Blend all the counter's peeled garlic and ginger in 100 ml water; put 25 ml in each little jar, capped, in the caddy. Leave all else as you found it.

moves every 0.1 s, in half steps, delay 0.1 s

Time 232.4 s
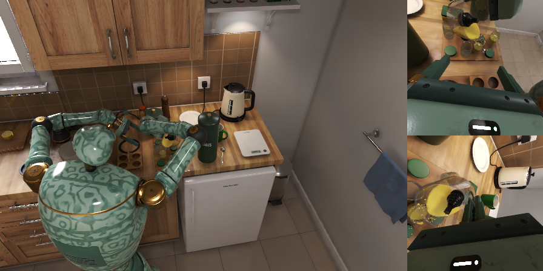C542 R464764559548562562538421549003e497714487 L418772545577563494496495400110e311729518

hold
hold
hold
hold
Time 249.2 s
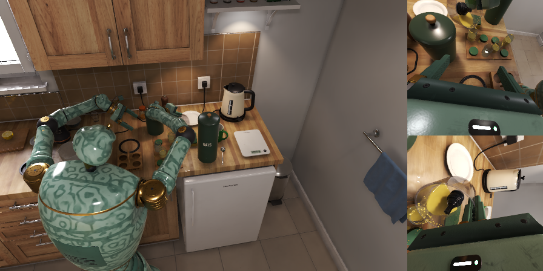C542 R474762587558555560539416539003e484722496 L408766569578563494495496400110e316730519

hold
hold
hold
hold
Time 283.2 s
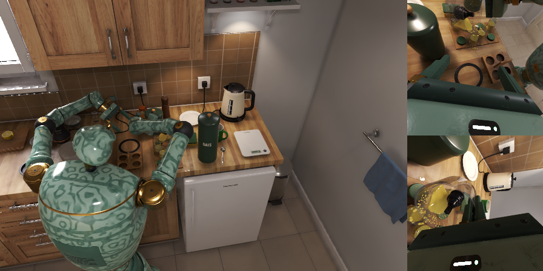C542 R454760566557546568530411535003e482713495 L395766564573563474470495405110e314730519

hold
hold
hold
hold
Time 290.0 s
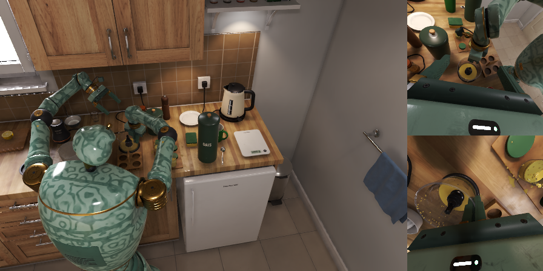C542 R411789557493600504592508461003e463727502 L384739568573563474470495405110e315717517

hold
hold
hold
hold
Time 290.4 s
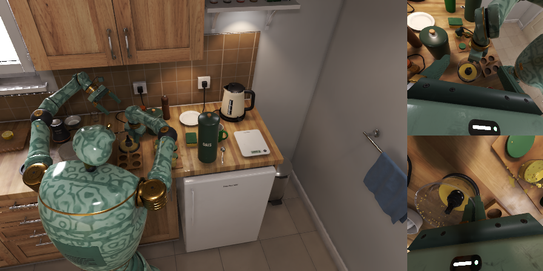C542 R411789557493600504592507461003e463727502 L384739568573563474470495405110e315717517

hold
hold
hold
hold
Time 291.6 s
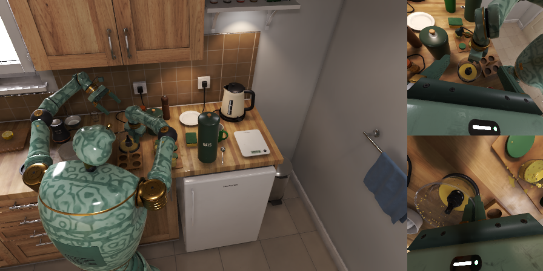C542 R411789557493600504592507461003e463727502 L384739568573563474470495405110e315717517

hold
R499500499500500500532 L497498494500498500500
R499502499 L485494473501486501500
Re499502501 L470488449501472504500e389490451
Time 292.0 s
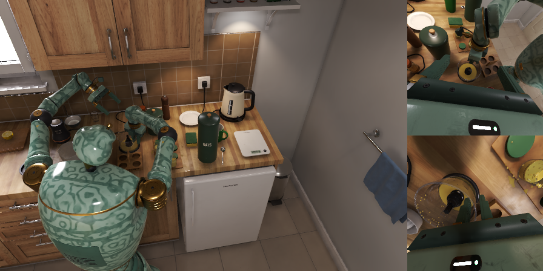C542 R411790557493600504592507461035e463728502 L383739566574564477474495404110e310717515

L457484430500462503500e372490431
R500496497501500499500 L449488416500454500500
R503490497501498499500 L444494404500448500500
R510448493500490497500 L437496397500444497500
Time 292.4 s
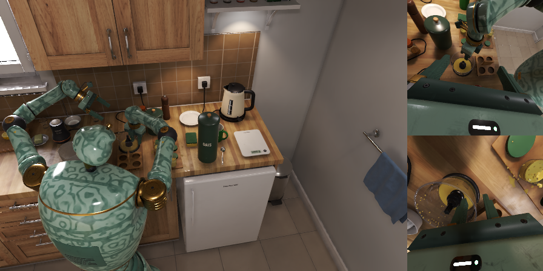C542 R411789557494600504592507462035e463727502 L373737550576565502506496400110e283716498

R521406485500480497500 L441496401499448496500
R553404468500466497500e557442481 L463498433499466496500
R584436449501456496500
R609468440500452494500
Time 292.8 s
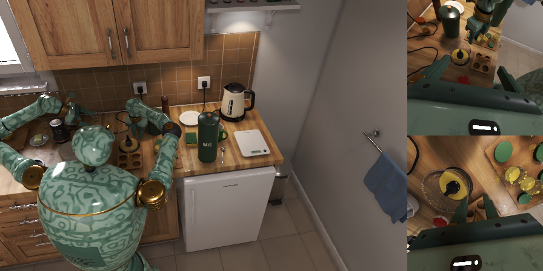C542 R420773550495600504598505483035e475718498 L365736536575563521531496405110e270721482

R614486434499452496500 L504500501
R610494430497450494500
R613498427497450494500
R614504428497450494500e600516434
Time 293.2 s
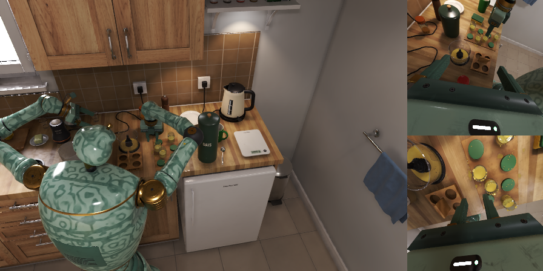C542 R443771537498600502598502518035e498719488 L366736536575563521530495405110e270721482

R613516430497450494500e595522428 L500500500
R594542439496454496500e577540436
R573564452497462497500e559552449
R541548474497478497500
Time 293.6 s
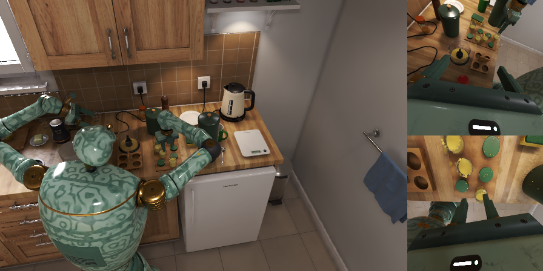C542 R463778525499600501588500548035e515726475 L366736536575563521530495405110e270721482

R516520490499492499500
R501500499
hold
hold
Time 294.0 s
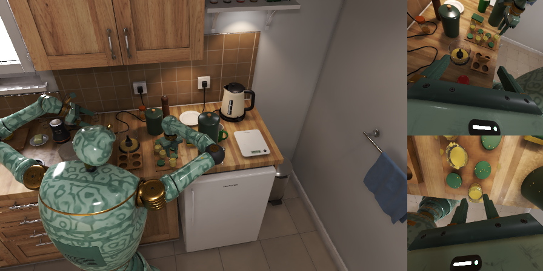C542 R465781523500600500586500552035e517728473 L366736536575563521530495405110e270721482

R500500500
hold
hold
hold
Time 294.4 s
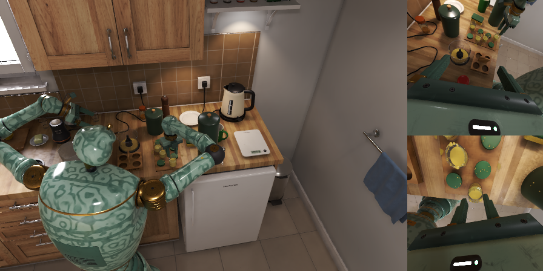C542 R465781523500600500586500551035e517728473 L366736536575563521530495405110e270721482

hold
hold
hold
hold
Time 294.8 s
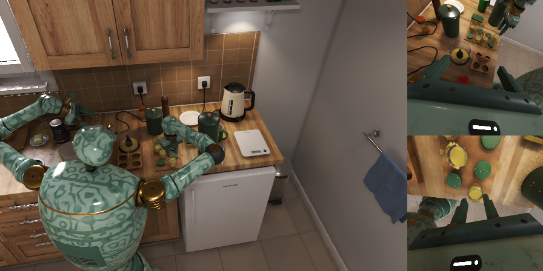C542 R465781523500600500586500551035e517728473 L366736536575563521530495405110e270721482

hold
hold
hold
hold
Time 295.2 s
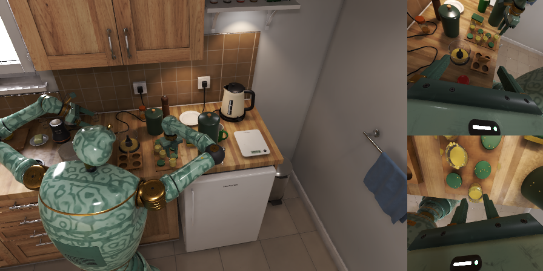C542 R465781523500600500586500551035e517728473 L366736536575563521530495405110e270721482

hold
hold
hold
hold
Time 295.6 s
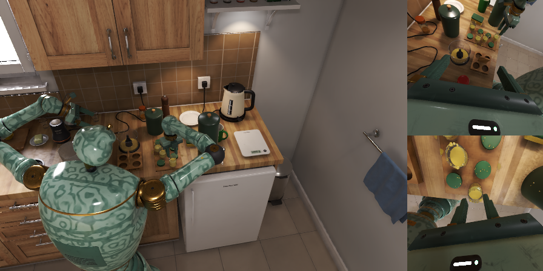C542 R465781523500600500586500551035e517728473 L366736536575563521530495405110e270721482

hold
hold
hold
hold
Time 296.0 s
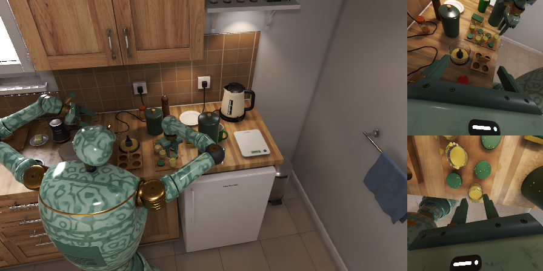C542 R465781523500600500586500551035e517728473 L366736536575563521530495405110e270721482

hold
hold
hold
hold
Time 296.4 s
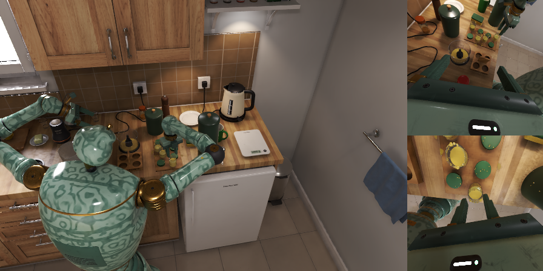C542 R465781523500600500586500551035e517728473 L366736536575563521530495405110e270721482

R501500499500500500525
hold
hold
R499498499
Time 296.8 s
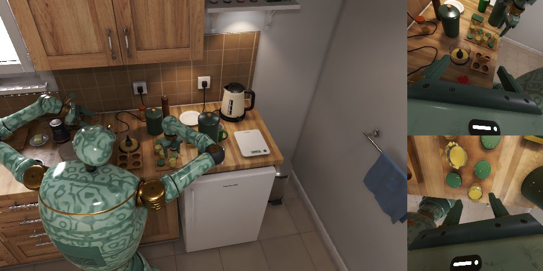C542 R465781523500600500586500551060e517728473 L366736536575563521530495405110e270721482

hold
hold
R500502500
R500520500
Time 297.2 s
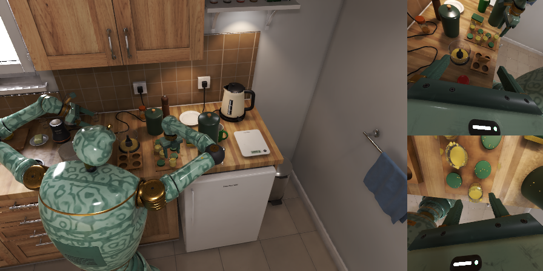C542 R465781523500600500586500551060e517728473 L366736536575563521530495405110e270721482

R500542497
R500552497
R500550497
R499538499
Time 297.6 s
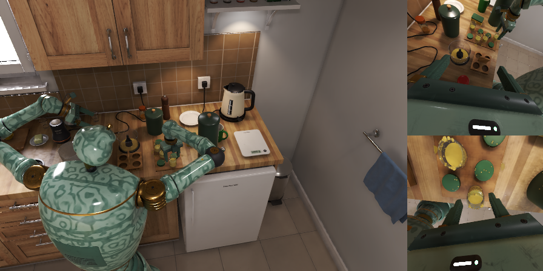C542 R465791523500600500586500551060e517734474 L366736536575563521530495405110e270721482

R499526499
R499512499
R501504499
hold
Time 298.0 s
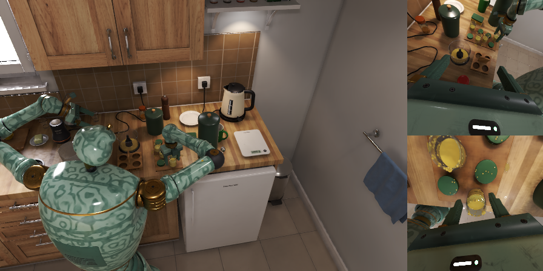C542 R465794523500600500586500551060e517736474 L366736536575563521530495405110e270721482

hold
R499498499500500500460
R499498499500500500460
R499500499500500500460
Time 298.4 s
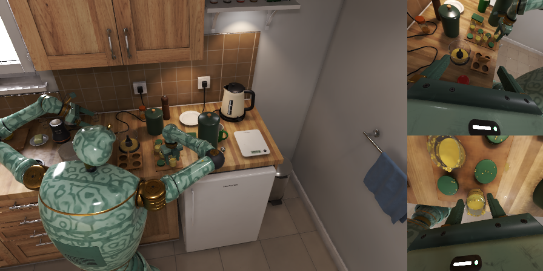C542 R465794523500600500586500551039e517736474 L366736536575563521530495405110e270721482

R500500500500500500490
R500500500500500500490
R500500500500500500490
hold
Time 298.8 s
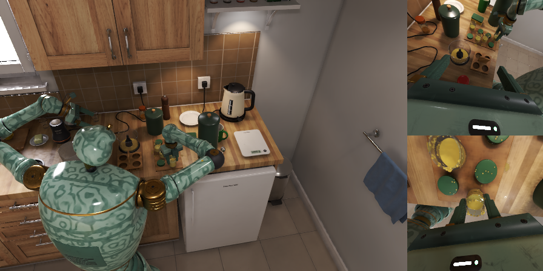C542 R465794523500600500586500551039e517736474 L366736536575563521530495405110e270721482

hold
R500494500
R499458501503500500500
R496416504506500503500
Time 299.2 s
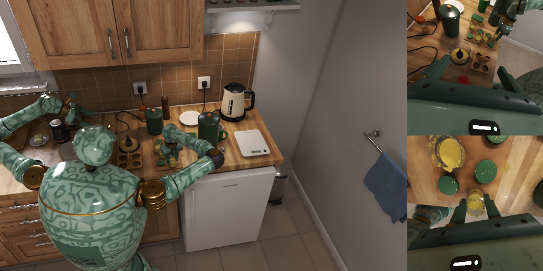C542 R465792523500600501586500551039e517734474 L366736536575563521530495405110e270721482

R480394514513502507500
R460398528520504509500
R436422546522506509500
R417446558524506510500e457474542
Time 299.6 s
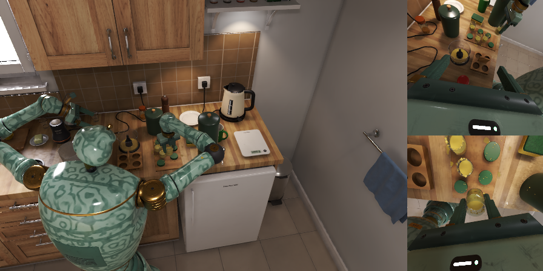C542 R457772529495599513587498549039e514725476 L366736536575563521530495405110e270721482

R408468563524504513500
R403480566525504515500
R403494566525506515500
R401496570527506513500
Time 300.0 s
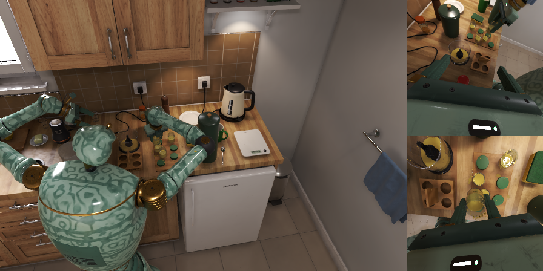C542 R438767543487595529589498545039e503725486 L366736536575563521530495405110e270720482

R403498569527504513500
R403498566527504513500
R404500568525504515500
R404504568525504515500
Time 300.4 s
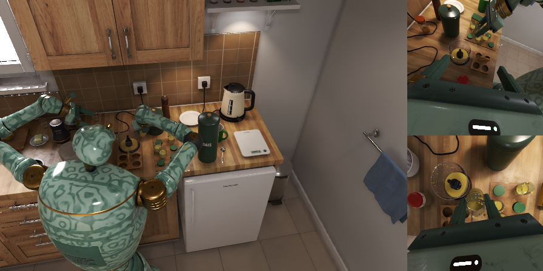C542 R418767557481587546591498542039e489729495 L366736536575563521530495405110e270720482

R406516566525504515500e430530531
R411524561524504513500
R440520541517504509500
R476508515
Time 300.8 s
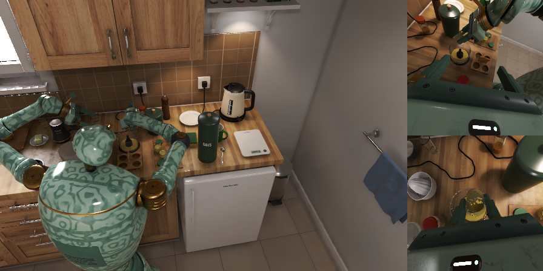C542 R400771569476578558592500539039e476735500 L365736536575563521530495405110e270721482

R497502500503500503500
R503500497
hold
hold
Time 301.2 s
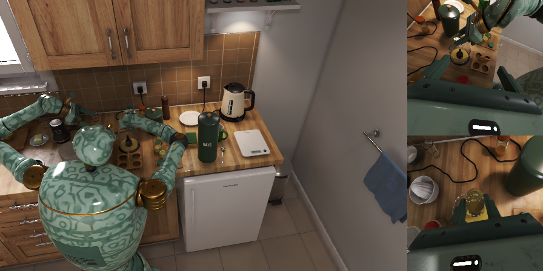C542 R400771569475577559592500539039e476736500 L366736536575563521530495405110e270721482

hold
hold
hold
hold
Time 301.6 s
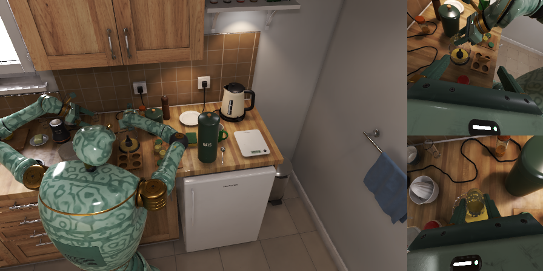C542 R400771569475577559592500539039e476736500 L366736536575563521530495405110e270721482

hold
hold
hold
hold
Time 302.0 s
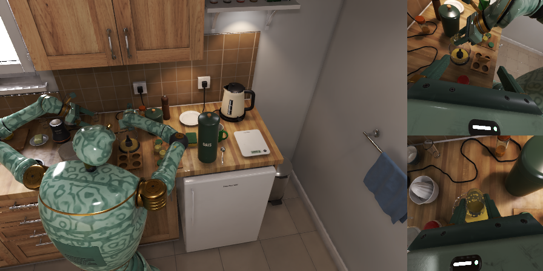C542 R400771569475577559592500539039e476736500 L366736536575563521530495405110e270721482

hold
hold
R503496500510502502500
R506494500520502506500
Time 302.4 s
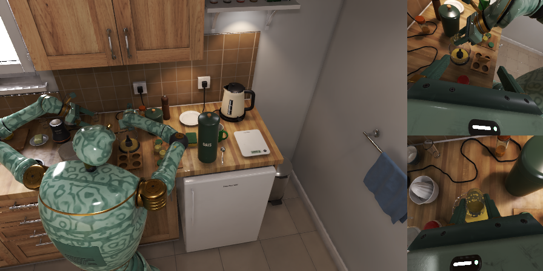C542 R400771570475575561592500539039e476736500 L366736536575563521530495405110e270721482

R504496499528502509500
R503500500532500513500
R500502500534500515500
R499502499534500515500
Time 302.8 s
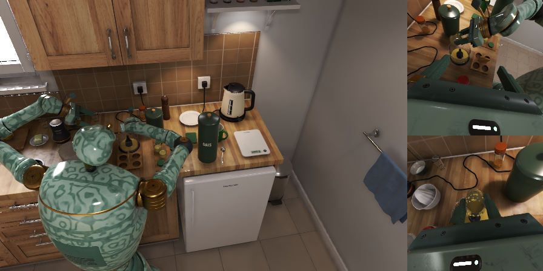C542 R401771570470558575593499538039e483743498 L366736536575563521530495405110e270721482

R499500499532500513500
R501502499528500512500
R501502499522500509500
R501502499518500507500
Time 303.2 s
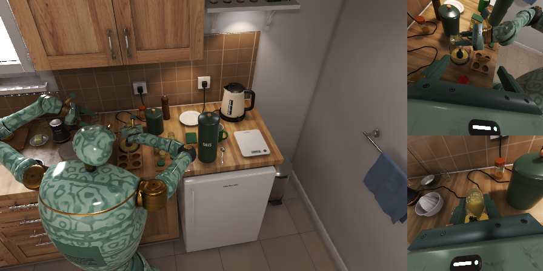C542 R401772570466540585593499538039e486753495 L366736536575563521530495405110e270721482

hold
R500498497
hold
hold
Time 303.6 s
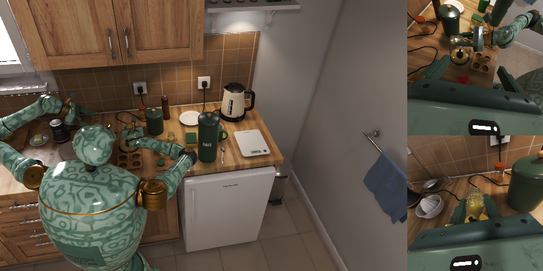C542 R401772570465535587593499538039e486755494 L366736536575563521530495405110e270721482

R500498500
hold
hold
hold
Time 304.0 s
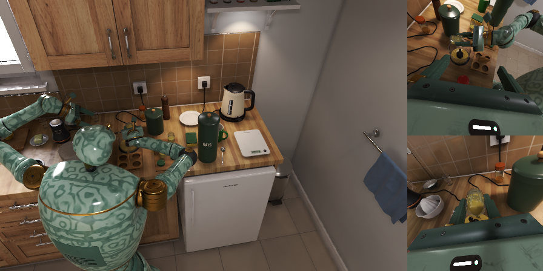C542 R401772570465535587593499538039e486755494 L366736536575563521530495405110e270721482

hold
hold
hold
hold
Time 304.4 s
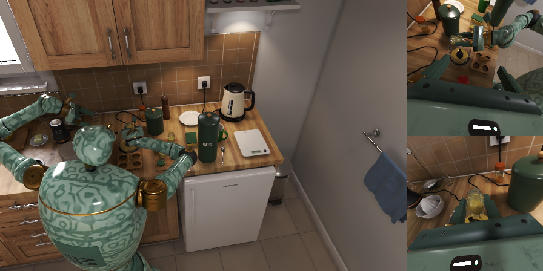C542 R401772570465535587593499538039e486755494 L366736536575563521530495405110e270721482

hold
hold
hold
hold
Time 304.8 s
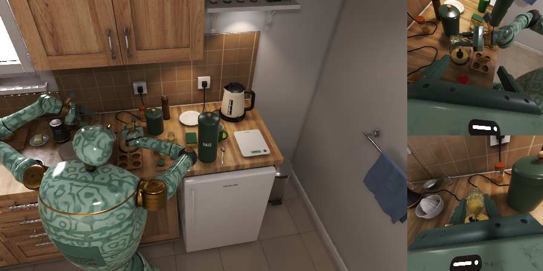C542 R401772570465535587593499538039e486755494 L366736536575563521530495405110e270721482

hold
hold
hold
hold
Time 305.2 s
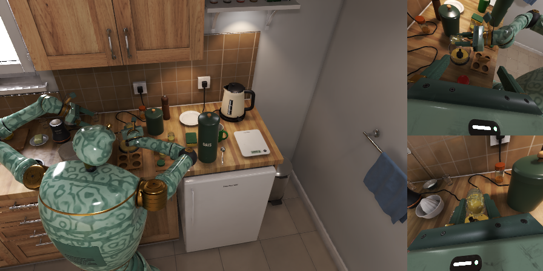C542 R401772570465535587593499538039e486755494 L366736536575563521530495405110e270721482

hold
hold
hold
hold
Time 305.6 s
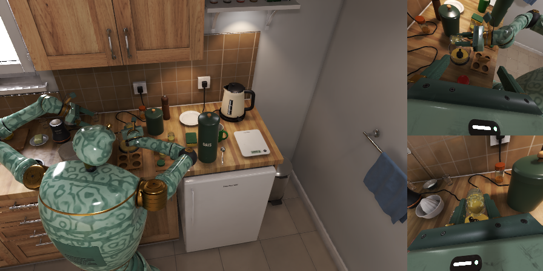C542 R401772570465535587593499538039e486755494 L366736536575563521530495405110e270721482

hold
hold
hold
hold
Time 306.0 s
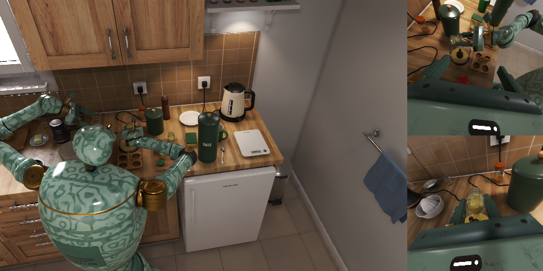C542 R401772570465535587593499538039e486755494 L366736536575563521530495405110e270721482

R499498501489498497500
R496496504478496491500
R494490503468498487500
R497490500465500484500
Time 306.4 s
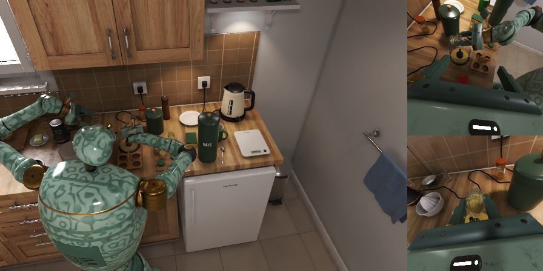C542 R400771571466549581592500539039e484747497 L366736536575563521530495405110e270721482

R500488497465500484500
R501488496463500485500
R503490494463500485500
R509492489463500485500
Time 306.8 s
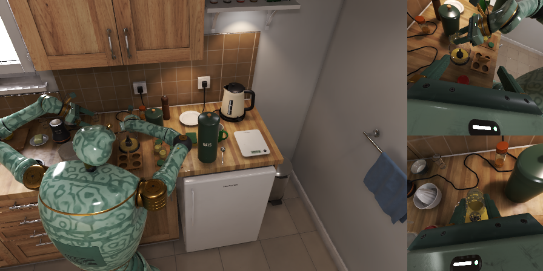C542 R400769570473571565592500539039e478735500 L366736536575563521530495405110e270721482

R542496465469498485500
R579498441473496487500
R602502427475496485500
R606504425475496485500
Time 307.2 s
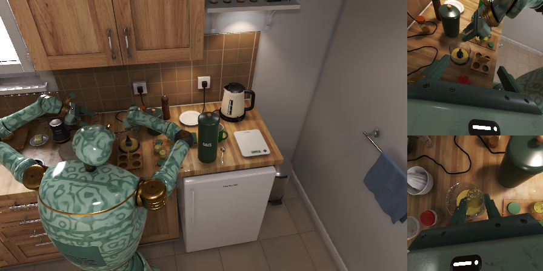C542 R414768560479585549591499541039e487729496 L366736536575563521530495405110e270721482

R603504425473494484500
R603506425472494485500
R606504425473496487500
R607506424473496487500
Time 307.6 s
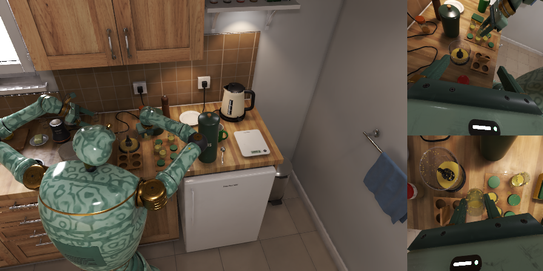C542 R435769545486594532589498545039e502726487 L366736536575563521530495405110e270721482

R605508424475494485500
R600518425473494484500e555490447
R595536431472496485500e548502451
R585558438472496488500e539516460
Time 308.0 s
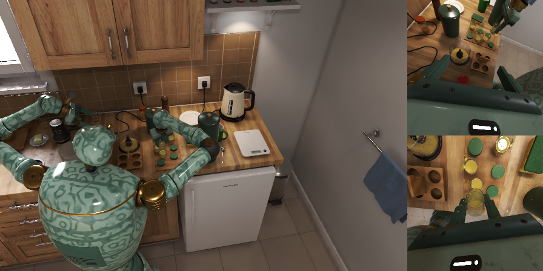C542 R455773530494599514587498549039e513724476 L366736536575563521530495405110e270721482

R564578452476496490500e526530475
R539588468480496491500e510536493
R517572486
R506552494497498497500
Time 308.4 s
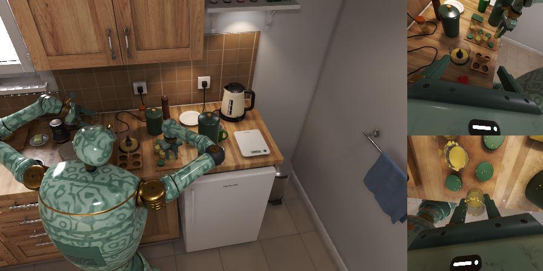C542 R464789523499600500586500551039e517731473 L366736536575563521530495405110e270720482

R500534497
R500522500
R500512500
hold
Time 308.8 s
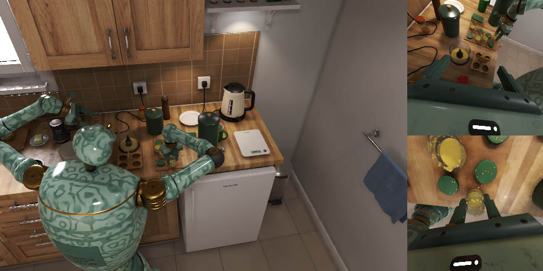C542 R465794523500600500585500552039e517734473 L366736536575563521530495405110e270720482

hold
hold
hold
hold
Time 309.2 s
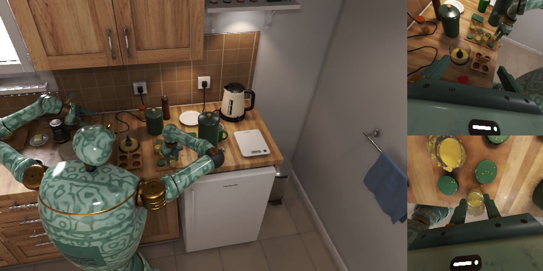C542 R465794523500600500585500552039e517734474 L366736536575563521530495405110e270720482

hold
hold
hold
hold
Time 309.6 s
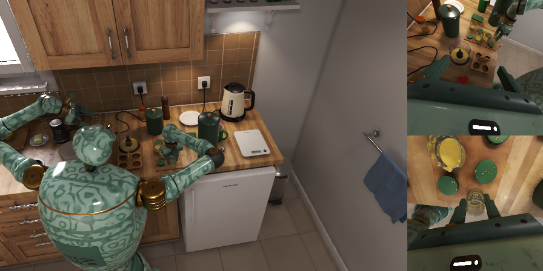C542 R465794523500600500585500552039e517734474 L366736536575563521530495405110e270720482

R499500499500502500517
hold
R500500500500500500500
hold
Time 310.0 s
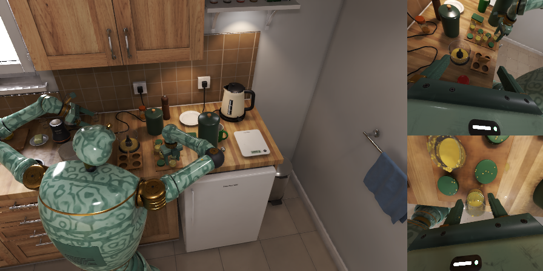C542 R465795523500600500586500551056e517734474 L366736536575563521530495405110e270720482

hold
hold
R499498499
R496462501500506500500
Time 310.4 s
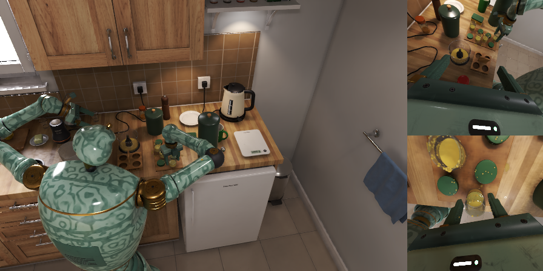C542 R465794523500600500586500552056e517734474 L366736536575563521530495405110e270720482

R489414505500512500500
R463396522500524503500
R430412543500536503500
R406438558500544503500
